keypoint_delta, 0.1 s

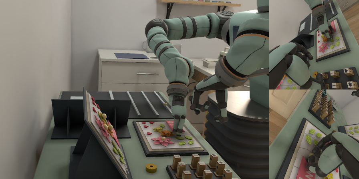R 146 341 784, 0 100 1, -15 1 -99, 1, tips 15 30 90, 16 50 92, 5 37 54. L 169 218 594, 0 100 0, 61 0 -79, 25, tips 13 -13 91, 13 -65 92, 6 -36 63. Base. Camera 1152, 1 26 97, 100 -5 0

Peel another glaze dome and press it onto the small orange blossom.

R501493500498499496500499505t501504498i501497499m500501500 L500500500503500497498500504t500500500i500500500m500500500 B500500500
